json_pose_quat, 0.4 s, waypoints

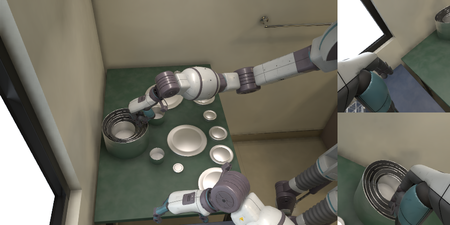R 809 -131 122, 1 0 -100, 100 -1 1, 0, tips 29 55 100, 26 60 154, 8 54 93. L 599 324 213, 1 -1 -100, -100 1 -1, 119, tips 21 14 152, 30 -130 154, 5 -130 155. Base. Camera 607 755 1141, 6 -69 -72, -100 -9 0
{"right": {"position": [0.809, -0.131, 0.122], "rotation": [0.002, 0.712, 0.703, 0.003], "gripper": 0.000, "thumb": [0.029, 0.055, 0.100], "index": [0.026, 0.060, 0.154], "middle": [0.008, 0.054, 0.093]}, "left": {"position": [0.599, 0.324, 0.213], "rotation": [0.001, -0.705, 0.710, -0.005], "gripper": 0.119, "thumb": [0.021, 0.014, 0.152], "index": [0.030, -0.130, 0.154], "middle": [0.005, -0.130, 0.155]}, "base": [0.000, 0.000, 0.000]}

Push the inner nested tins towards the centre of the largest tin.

{"right": {"position": [0.823, -0.121, 0.120], "rotation": [-0.001, 0.711, 0.703, 0.003], "thumb": [0.030, 0.055, 0.101], "index": [0.026, 0.059, 0.153], "middle": [0.008, 0.055, 0.093]}, "left": {"position": [0.599, 0.325, 0.213], "rotation": [-0.001, -0.703, 0.711, -0.004], "thumb": [0.021, 0.013, 0.152]}, "base": [0.000, 0.001, 0.000]}
